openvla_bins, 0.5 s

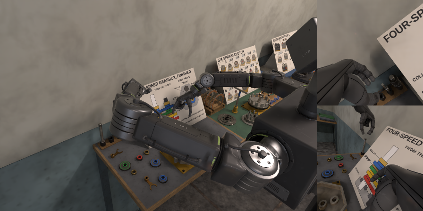R 113 38 1130, -11 98 18, -98 -13 14, 48, tips 13 -2 105, 13 81 105, 6 36 62, -9 34 55, -18 33 50. L -150 25 1035, 0 76 65, 69 47 -55, 22, tips 13 -23 104, 20 -58 105, 5 -58 105, -8 -34 55, -18 -33 50. Base. Camera 825, 3 -82 -57

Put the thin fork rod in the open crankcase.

128 128 128 128 128 128 152 128 128 128 128 128 128 128 128 128 128 128 128 128 128 128 98 152 177 123 107 130 52 128 131 129 129 129 128 128 130 129 128 128 130 128 129 129 128 128 128
